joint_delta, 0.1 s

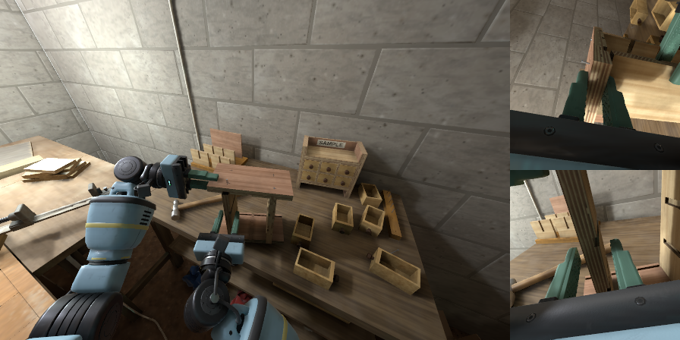R joints 46 -8 -57 99 -69 -72 -117, 531 44 948, 99 -15 1, -15 -99 0, 36. L joints 72 8 -6 79 99 -96 33, 562 76 1052, -14 -99 -9, 1 9 -100, 18. Torso joints 408. Base. Head -4 35. Camera 201 -7 1332, 82 -6 -57, -7 -100 0

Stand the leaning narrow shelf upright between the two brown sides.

R487499489515488490494500 L500501499502498500502482 B500500500 E501500
